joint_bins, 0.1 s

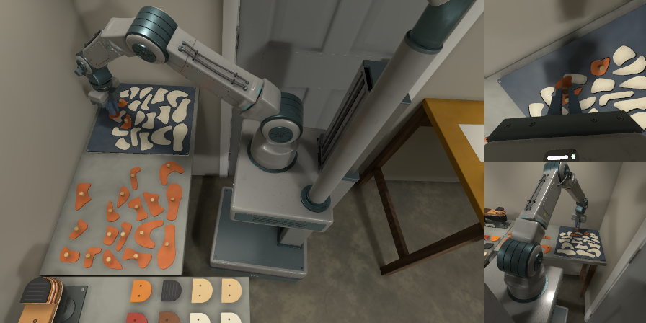R joints 2 55 -20 78 22 50 -15, 656 -144 866, 0 1 -100, -22 -97 -1, 11. Torso joints 552. Base. Camera 159 539 1687, -1 -55 -84, -99 -11 8

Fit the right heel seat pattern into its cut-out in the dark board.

130 130 125 124 131 130 139 1 128 128 128 128
